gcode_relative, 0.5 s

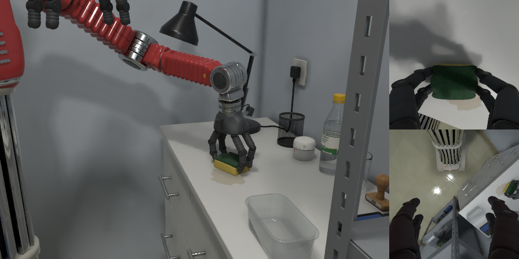R 395 49 412, 0 0 -100, 0 100 0, 126, tips 18 -74 147, 18 74 147, -18 74 147, -18 -74 147. L 451 495 25, 3 9 -100, 94 -33 0, 75, tips 18 46 146, 18 -45 147, -18 -45 147, -18 46 147. Camera 838 -370 424, -48 82 -31, 86 51 0

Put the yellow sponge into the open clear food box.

T2 G91 G1 X49.4 Y-61.3 Z58.8 A0.0 B0.0 C-6.9 S58.3
